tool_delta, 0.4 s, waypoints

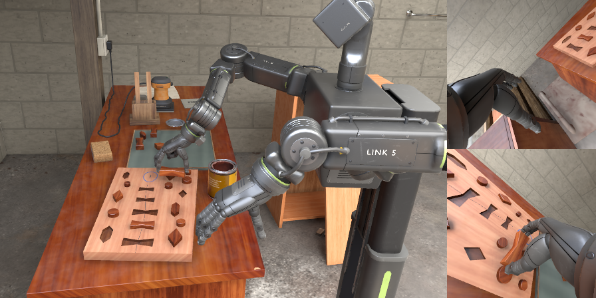R -127 643 1157, 1 100 0, -100 1 7, 71, tips 13 -1 104, 20 83 105, 5 83 105, -8 35 47, -18 35 43. L 33 449 594, 0 100 0, 100 0 1, 81, tips 13 10 103, 18 -89 104, 3 -90 105, -11 -90 102, -24 -88 86. Base. Camera 720, 2 44 90, 100 -4 0

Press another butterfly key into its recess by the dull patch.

R612513499500500496485t500514501i500493501m500493500r500501499l500500500 L499500500500500500500 B500500500
